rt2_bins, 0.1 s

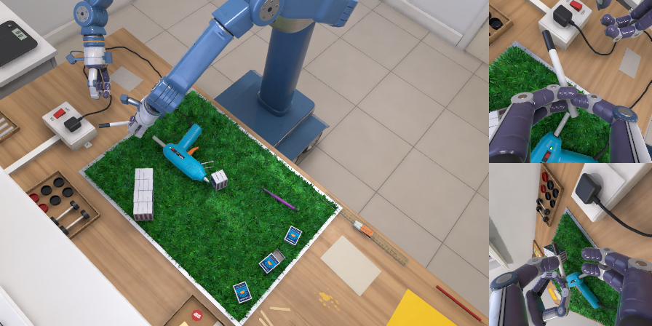R 712 -126 129, 48 57 -67, -52 -43 -74, 29, tips 0 -24 130, 12 23 131, -12 23 131. L 682 -9 107, 14 -50 -85, -84 -51 17, 0, tips 0 9 129, 12 0 128, -12 -10 131. Camera 1082 637 1141, -44 -27 -86, -66 74 10

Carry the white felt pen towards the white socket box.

0 128 128 128 128 128 128 196 128 128 128 128 128 128 128 128 128 125 120 128 126 129 125 255 128 128 128 128 128 128 128 128 128
